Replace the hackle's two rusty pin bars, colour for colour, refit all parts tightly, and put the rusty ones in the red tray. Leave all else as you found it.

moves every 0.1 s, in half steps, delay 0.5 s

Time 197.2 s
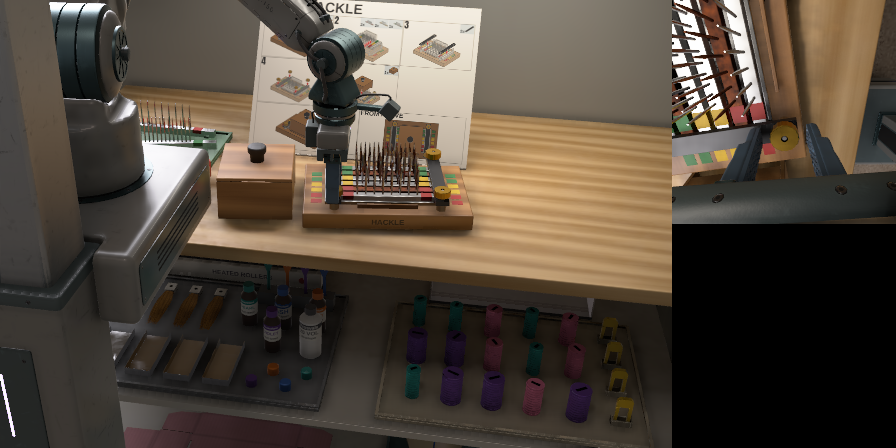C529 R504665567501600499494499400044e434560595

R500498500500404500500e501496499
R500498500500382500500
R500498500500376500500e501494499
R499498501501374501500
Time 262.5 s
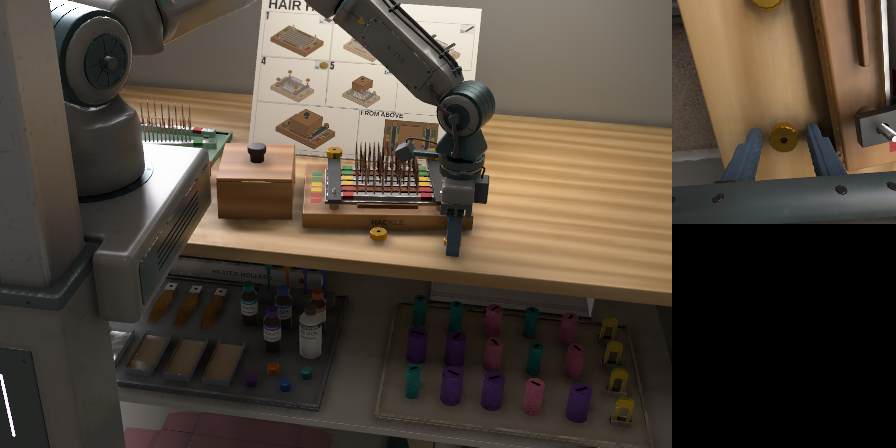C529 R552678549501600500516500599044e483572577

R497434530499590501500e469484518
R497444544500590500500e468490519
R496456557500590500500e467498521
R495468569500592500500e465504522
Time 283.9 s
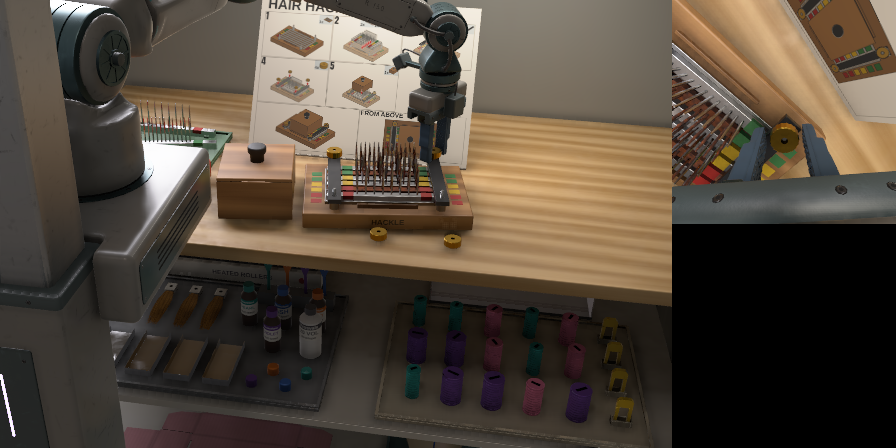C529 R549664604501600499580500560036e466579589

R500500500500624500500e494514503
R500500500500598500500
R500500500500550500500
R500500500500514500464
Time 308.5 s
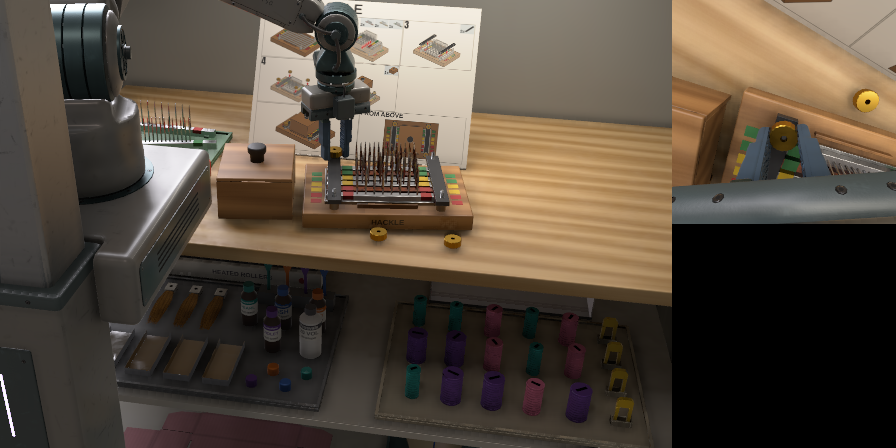C529 R505665603502600499580499561026e423573598

R490500499497376503500e506482497
R490500499497376503500e506484497
R490500496497376503500e506484497
R490500496497374503500e506484497
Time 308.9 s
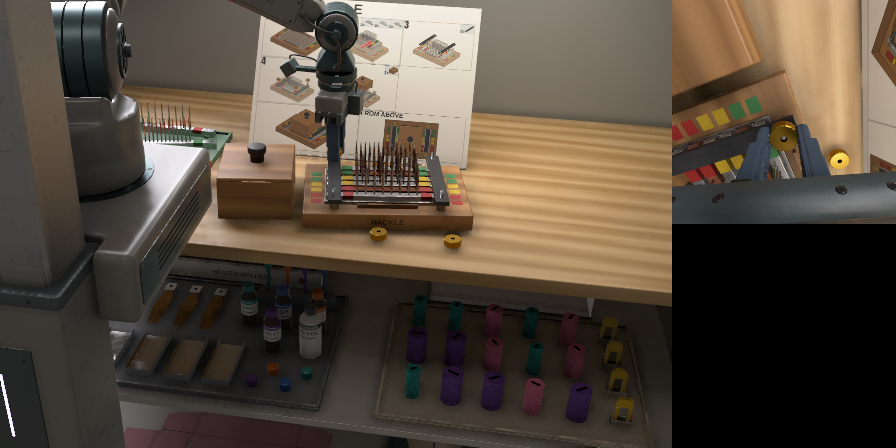C529 R506665604502600500502500600026e424571598

R491500495497374503500e508484497
R493500496497376503500e510480495
R494500495499376501500e510480495
R494500495499376501500e510482495
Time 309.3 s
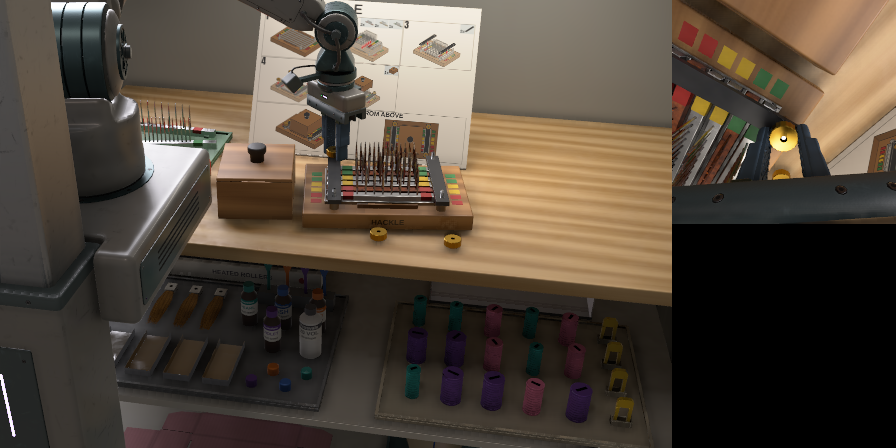C529 R505665604502600500431501572026e425569597

R496500496499376501500e511480494
R496500496499376501500
R497500497499402501500e511480494
R497500497499450501500
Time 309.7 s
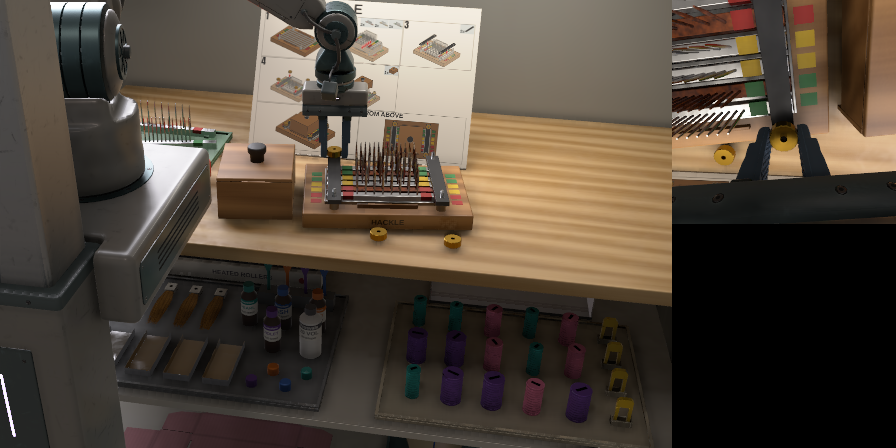C529 R505665605501600500402501479026e427564596

hold
hold
R500500497499500501510
hold
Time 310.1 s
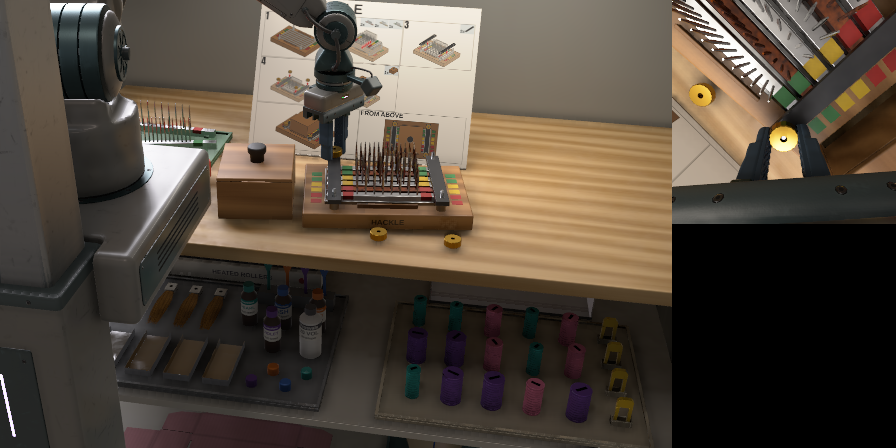C529 R505665604501600500450501414025e430559595

hold
hold
R500500500499508499500
R500500500499550499500e490512505
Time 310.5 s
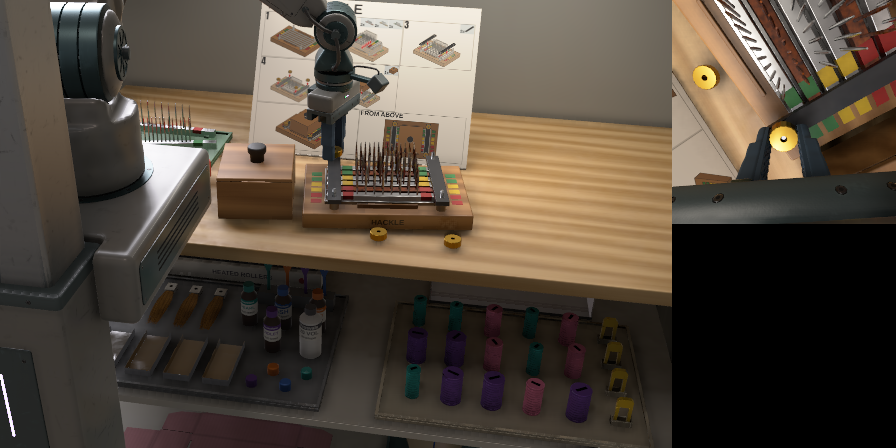C529 R504665604501600500455500411028e430559595

R500500500500596500500
R500500500500620500500e486522506
R500500500500624500500
R500500500500624500500e486524506
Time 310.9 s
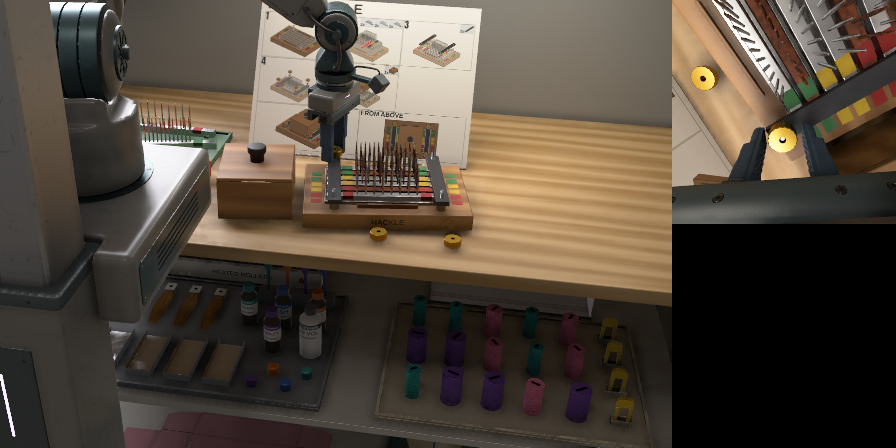C529 R505665604500600500455500411035e430559595

R500498500500624500500
R501500499499624499500e487520505
R500500500500624500500
R500500500500624500500e492516503
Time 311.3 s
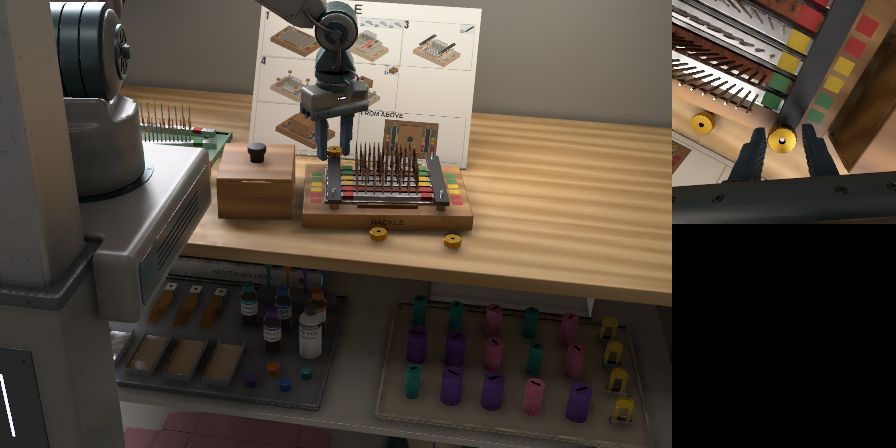C529 R505665604501600499405500469035e428563596

R501500499500626500500e489518503
R499502499500626500500
R500500500500624500500e492516503
R500498500500624500500
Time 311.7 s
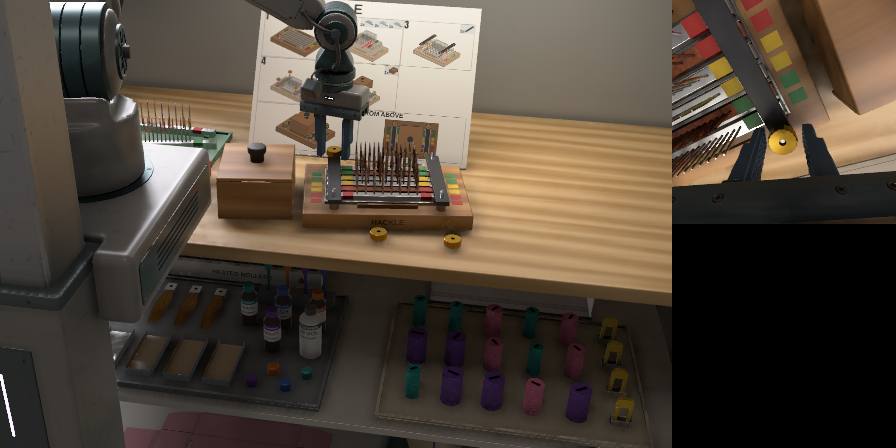C529 R504665604501600499411501545035e426566597

R500500500499624499500e493512502
R500500500499624499500e493514502
R500500500500624500500
R500500500500624500500e496512502
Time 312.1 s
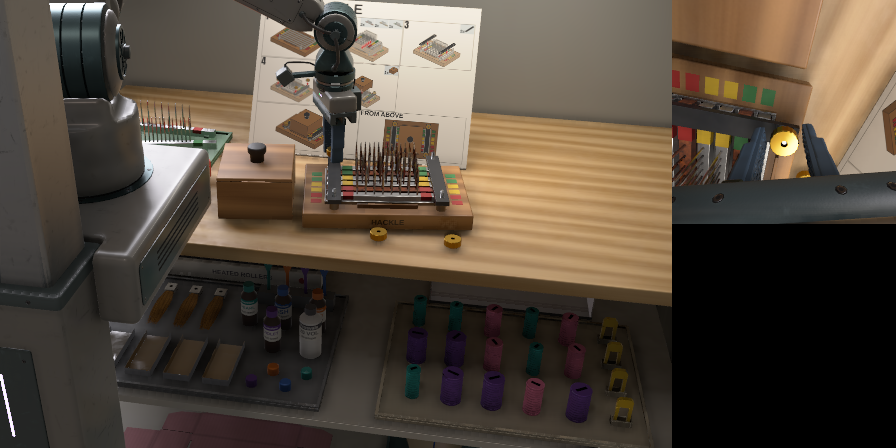C529 R504665604501600500492500600035e424570598

R500500500500626500500
R500500500500626500500e493514502
R500500500501624499500
R499500499499624499500e492508500
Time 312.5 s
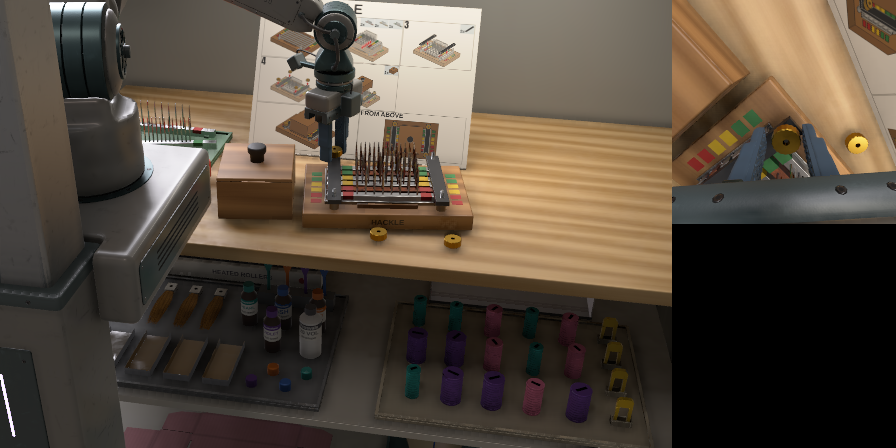C529 R504665604501600499573500569035e423573598

R500500500499624499500e494508500
R500500500500624500500e496512502
R500500500500616500500
R500500500500574500500
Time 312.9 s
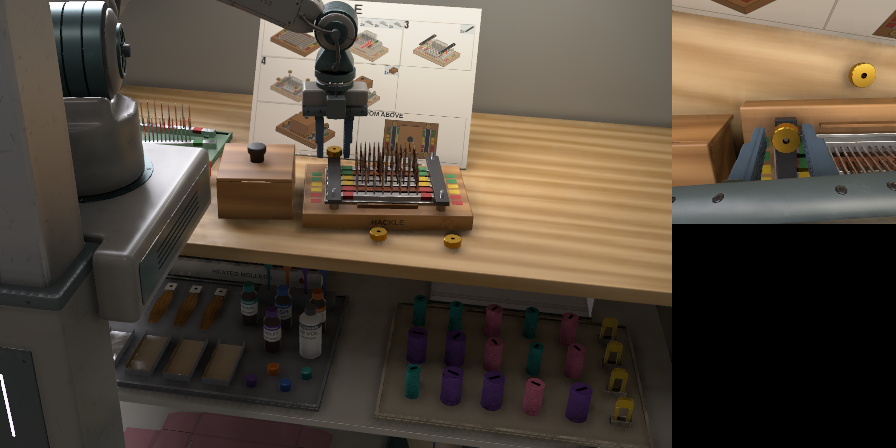C529 R504665604501600500599499485035e422575598

R500500500500530500464
hold
hold
hold
